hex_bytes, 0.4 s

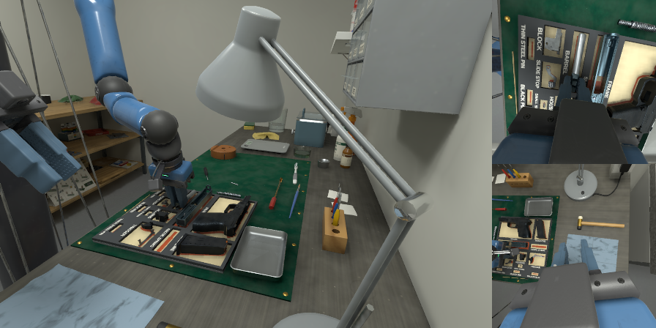R -225 133 304, 64 77 -2, -3 0 -100, 27. L -162 346 643, 9 95 30, 96 0 -28, 15. Base. Camera 374, 2 34 94, 100 -5 0

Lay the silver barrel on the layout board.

800800800800800800B528047FC80C800800800AF9800800800
